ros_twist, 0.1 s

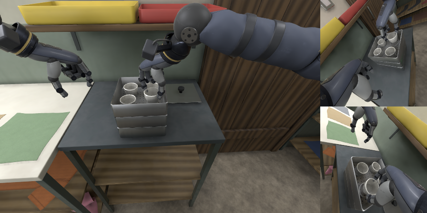R 507 25 170, 0 0 -100, 67 75 0, 26, tips 14 18 124, 16 74 126, 6 45 64, -10 43 57, -22 41 52. L 496 248 193, 0 0 -100, -75 66 0, 38, tips 15 -11 124, 15 -83 126, 6 -44 74, -10 -40 66, -21 -39 59. Base. Head 0 40. Camera 135 0 421, 77 0 -64, 0 -100 0

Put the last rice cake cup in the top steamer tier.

right_twist: {linear: {x: 0.000, y: 0.001, z: -0.049}, angular: {x: 0.00, y: 0.00, z: 0.00}}
right_gripper: {position: 0.011}
right_thumb: {thumb_x: 0.000, thumb_y: 0.000, thumb_z: 0.000}
right_index: {index_x: 0.000, index_y: 0.000, index_z: 0.000}
right_middle: {middle_x: 0.000, middle_y: 0.000, middle_z: 0.000}
right_ring: {ring_x: 0.000, ring_y: 0.000, ring_z: 0.000}
right_little: {little_x: 0.000, little_y: 0.000, little_z: 0.000}
left_twist: {linear: {x: 0.000, y: 0.000, z: 0.000}, angular: {x: 0.00, y: 0.00, z: 0.00}}
left_gripper: {position: 0.038}
left_thumb: {thumb_x: 0.000, thumb_y: 0.000, thumb_z: 0.000}
left_index: {index_x: 0.000, index_y: 0.000, index_z: 0.000}
left_middle: {middle_x: 0.000, middle_y: 0.000, middle_z: 0.000}
left_ring: {ring_x: 0.000, ring_y: 0.000, ring_z: 0.000}
left_little: {little_x: 0.000, little_y: 0.000, little_z: 0.000}
cmd_vel: {linear: {x: 0.000, y: 0.000}, angular: {z: 0.00}}
head: {pan: 0.00, tilt: 0.00}
